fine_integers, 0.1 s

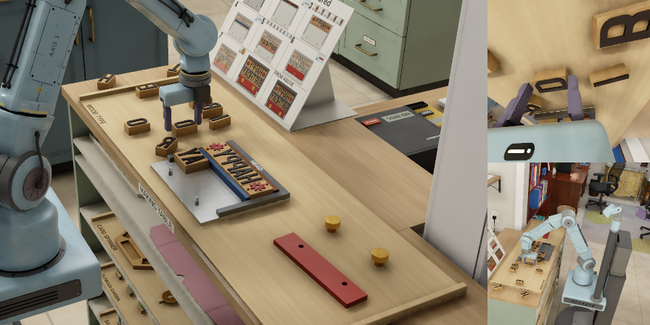R 490 112 33, 0 0 -100, 100 0 0, 60. Camera -199 -1320 860, 43 75 -51, 88 -48 3
49028,11230,3348,22246,22158,-54,5967

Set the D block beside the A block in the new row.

49041,11228,3377,22240,22159,-51,1967
